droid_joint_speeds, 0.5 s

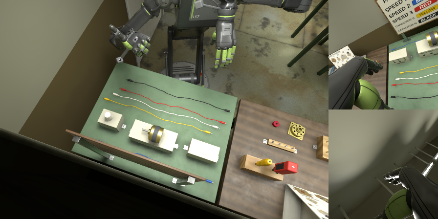R joints 22 50 6 125 -35 -16 -51, 466 -380 577, 27 -35 90, 76 65 2, 96, tips 15 -12 123, 21 106 124, 4 106 125, -13 107 122, -28 104 102. L joints 122 12 -83 98 86 -97 86, 425 -39 413, 0 0 -100, -100 0 0, 96, tips 15 12 123, 21 -106 124, 4 -106 125, -13 -107 122, -28 -104 102. Torso joints 448. Base. Camera 903 -308 1057, -36 6 -93, 9 100 2

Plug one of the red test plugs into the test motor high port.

[0.17, -0.55, -0.36, 0.08, 0.45, -1.14, 0.95, 0.00, 0.000, 0.000, 0.000, 0.000, 0.000, 0.000, 0.000, 0.000, 0.000, 0.000, 0.000, 0.000, 0.000, 0.000, 0.000, 0.00, 0.00, 0.00, 0.00, 0.00, 0.00, 0.00, 0.00, 0.000, 0.000, 0.000, 0.000, 0.000, 0.000, 0.000, 0.000, 0.000, 0.000, 0.000, 0.000, 0.000, 0.000, 0.000, -0.001, 0.000, 0.000, 0.000]
